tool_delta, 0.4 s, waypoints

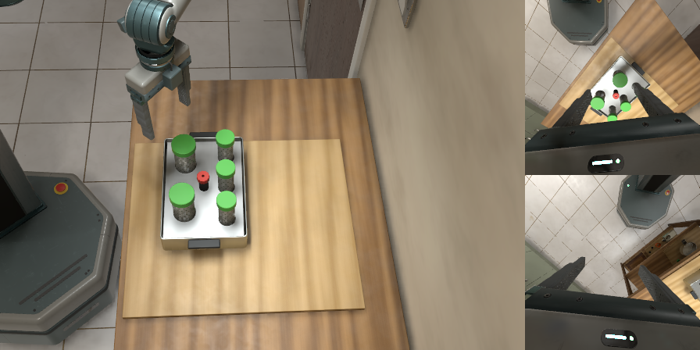R -618 931 357, 0 100 0, 73 0 68, 128. L -157 987 762, 1 100 0, 60 0 80, 100. Base. Camera 1252, 3 85 53, 100 -4 0

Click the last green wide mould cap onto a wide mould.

R500501500500500500500 L500499497500500500500 B500500500
